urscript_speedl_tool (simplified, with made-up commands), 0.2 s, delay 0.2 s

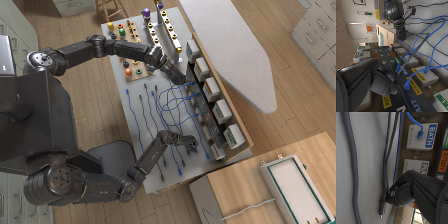R 143 1035 237, 49 66 -57, 76 0 65, 3, tips 12 28 105, 13 50 106, 6 37 62, -8 34 55, -18 33 50. L 83 833 537, 70 68 24, -33 1 94, 2, tips 11 -28 104, 14 -47 106, 5 -38 53, -8 -36 47, -18 -35 43. Base. Camera 1046, 0 92 40, 100 0 0

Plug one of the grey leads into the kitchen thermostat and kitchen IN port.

right: speedl(in_tool([-0.072, -0.031, -0.137, -0.34, -0.02, -0.31]), a=5)
right: rq_move(255)
right: set_thumb([-0.003, -0.031, 0.013])
right: set_index([-0.009, 0.036, 0.020])
right: set_middle([0.000, 0.000, -0.009])
right: set_ring([0.000, 0.000, -0.007])
right: set_little([0.003, 0.000, -0.007])
left: speedl(in_tool([0.000, 0.000, 0.000, 0.00, 0.00, 0.00]), a=5)
left: rq_move(255)
left: set_thumb([0.000, 0.000, 0.000])
left: set_index([0.000, 0.000, 0.000])
left: set_middle([0.000, 0.000, 0.000])
left: set_ring([0.000, 0.000, 0.000])
left: set_little([0.000, 0.000, 0.000])
set_base([0.000, 0.000, 0.00])
